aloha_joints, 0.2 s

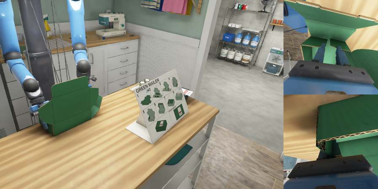R joints 6 -10 97 5 -54 -10, 486 -243 39, 55 1 -84, -3 100 -1, 13. L joints -29 13 84 4 -92 -59, 470 -18 80, 5 -11 -99, 100 3 5, 37. Torso joints 818. Base. Camera 1361 -560 711, -56 67 -48, 74 67 8
[-0.503, 0.224, 1.474, 0.071, -1.602, -1.032, 0.39, 0.106, -0.171, 1.689, 0.086, -0.949, -0.166, 0.14, 0.818, 0.000, 0.000, 0.000]

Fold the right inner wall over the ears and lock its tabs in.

[-0.500, 0.234, 1.411, 0.075, -1.566, -1.037, 0.42, 0.111, -0.163, 1.682, 0.093, -0.953, -0.171, 0.10, 0.817, 0.000, 0.000, 0.000]
